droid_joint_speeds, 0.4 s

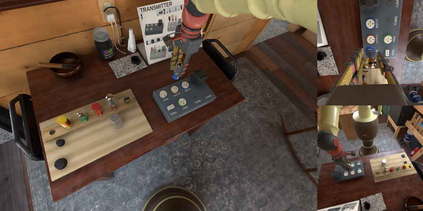R joints 2 41 16 64 0 59 70, 769 -25 226, -1 1 -100, -95 -30 1, 36. Torso joints 255. Camera 381 183 707, 42 -17 -89, -19 -98 10

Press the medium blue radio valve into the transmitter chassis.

[0.22, 0.27, -0.02, -0.21, 0.00, -0.03, -0.22, 0.99, 0.000]
